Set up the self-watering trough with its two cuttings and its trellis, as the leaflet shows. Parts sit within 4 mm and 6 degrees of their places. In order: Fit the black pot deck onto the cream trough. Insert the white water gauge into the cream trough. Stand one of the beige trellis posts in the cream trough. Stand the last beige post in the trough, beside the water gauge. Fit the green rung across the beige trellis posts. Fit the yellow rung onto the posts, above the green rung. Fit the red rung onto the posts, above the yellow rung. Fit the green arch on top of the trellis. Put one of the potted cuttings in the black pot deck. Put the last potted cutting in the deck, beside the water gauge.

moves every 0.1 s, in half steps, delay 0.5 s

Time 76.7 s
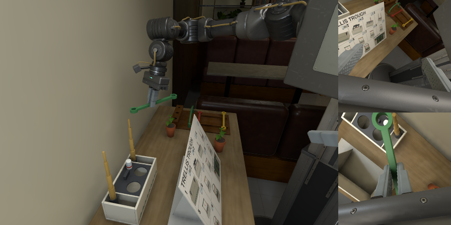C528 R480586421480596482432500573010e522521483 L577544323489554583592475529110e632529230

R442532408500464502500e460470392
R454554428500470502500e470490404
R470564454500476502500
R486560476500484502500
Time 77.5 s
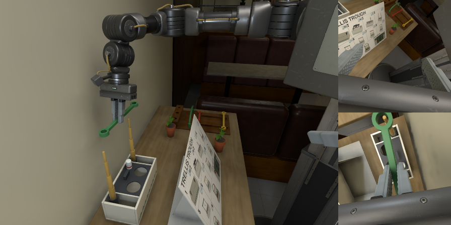C528 R457585386493596474404500529010e503511448 L577544323489554583592475529110e632529230

hold
hold
hold
R500502500
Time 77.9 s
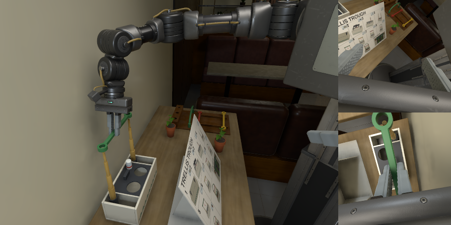C528 R454594383495596473402500520010e502514442 L577544323489554583592475529110e632529230

R502506498
R502516498498500502500
R500528498
R500544502
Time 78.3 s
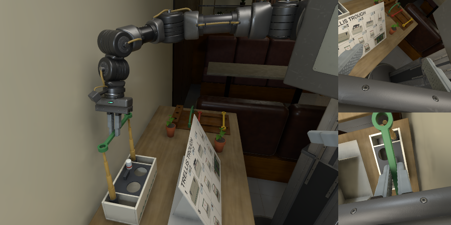C528 R455594383495596473402500520010e502514442 L577544323489554583592475529110e632529230

R500560500
R500570502
R500574500
R500572500
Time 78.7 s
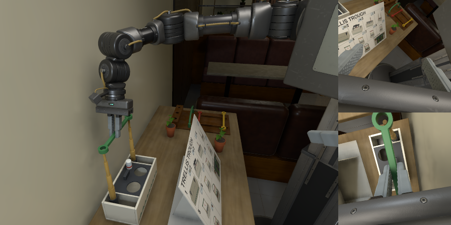C528 R455596383494596473402500520010e502515442 L577544323489554583592475529110e632529230

R500568500
R500550500
R502534500
R500522500
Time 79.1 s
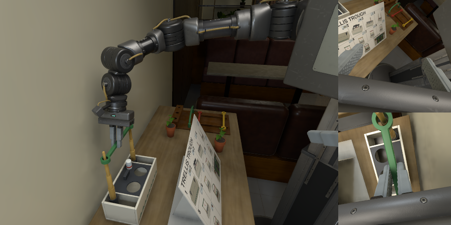C528 R455610383494596473402500520010e503523440 L577544323489554583592475529110e632529230

R500518500
R500512500
hold
hold
